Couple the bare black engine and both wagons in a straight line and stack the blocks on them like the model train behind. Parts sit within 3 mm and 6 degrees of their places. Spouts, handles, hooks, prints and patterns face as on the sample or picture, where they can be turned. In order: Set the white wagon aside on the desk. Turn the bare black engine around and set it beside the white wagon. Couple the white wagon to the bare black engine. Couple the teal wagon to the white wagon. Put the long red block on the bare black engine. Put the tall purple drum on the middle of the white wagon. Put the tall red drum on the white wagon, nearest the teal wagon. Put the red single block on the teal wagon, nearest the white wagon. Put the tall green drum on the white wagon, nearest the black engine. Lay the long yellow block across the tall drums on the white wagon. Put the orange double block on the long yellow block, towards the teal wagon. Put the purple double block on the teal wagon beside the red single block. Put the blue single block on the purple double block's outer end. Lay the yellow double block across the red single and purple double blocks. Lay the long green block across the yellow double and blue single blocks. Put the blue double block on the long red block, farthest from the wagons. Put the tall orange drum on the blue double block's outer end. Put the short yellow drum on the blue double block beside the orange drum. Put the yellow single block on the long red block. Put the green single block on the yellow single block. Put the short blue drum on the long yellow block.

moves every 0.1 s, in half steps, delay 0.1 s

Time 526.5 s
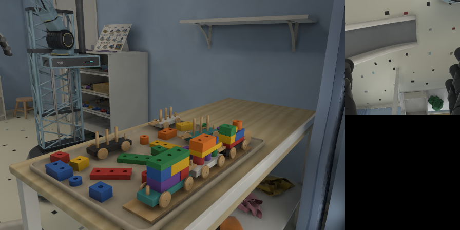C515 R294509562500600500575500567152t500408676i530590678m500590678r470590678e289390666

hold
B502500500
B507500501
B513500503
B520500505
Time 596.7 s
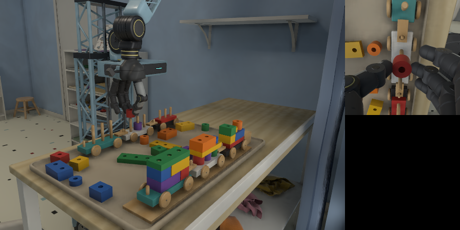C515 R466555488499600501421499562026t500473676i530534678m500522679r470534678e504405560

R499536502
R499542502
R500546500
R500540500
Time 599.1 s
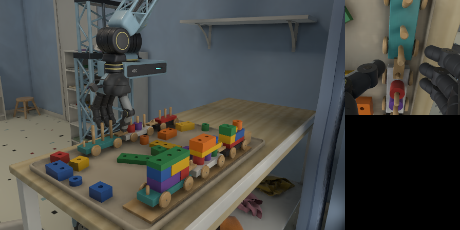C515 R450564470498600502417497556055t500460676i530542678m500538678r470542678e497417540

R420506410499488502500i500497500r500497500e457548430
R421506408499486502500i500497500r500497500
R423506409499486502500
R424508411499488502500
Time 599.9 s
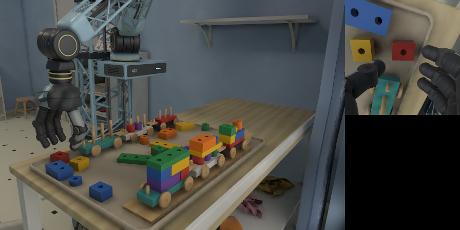C515 R421570437495600503410494543055t500460676i530538678m500538678r470538678e478437516

R493510490
R499502497
R500500500498500499500
hold
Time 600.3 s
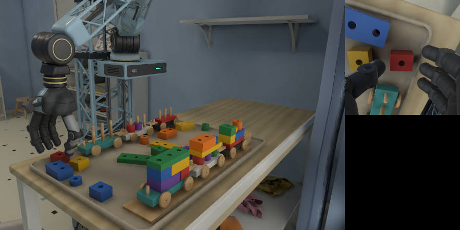C515 R421570436495600503410495543055t500460676i530538678m500538678r470538678e477438514

hold
R501510503
R499520502
R499524502
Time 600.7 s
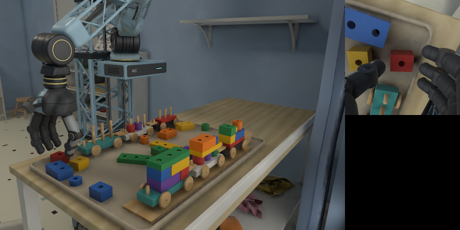C515 R421573436495600502410495543055t500460676i530538678m500538678r470538678e477439514

R500522500
R502514501
hold
hold
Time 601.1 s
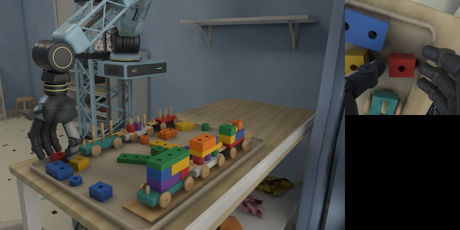C515 R421575436495600502410495543055t500460676i530538678m500538678r470538678e477441513

hold
R500500500t500509500m500489500
hold
Rm500489500
Rm500494500
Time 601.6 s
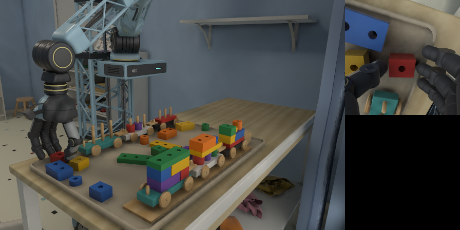C515 R421575436495600502410495543040t500466676i530538678m500530678r470538678e477440513

Rt500505500m500491500
Rt500507499m500488499
Rt500509499m500486498
Rt500511498m500484496
Rt500513497m500483495
Rt500514496
hold
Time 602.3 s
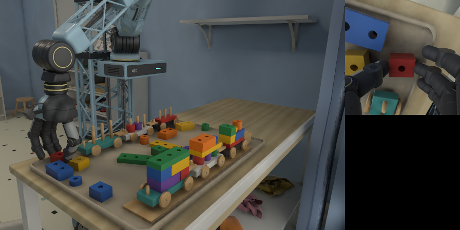C515 R421575436495600502410495543036t500468677i530538678m500528680r470538678e477440513

hold
R500488500
R500472500
R505442504500502500500
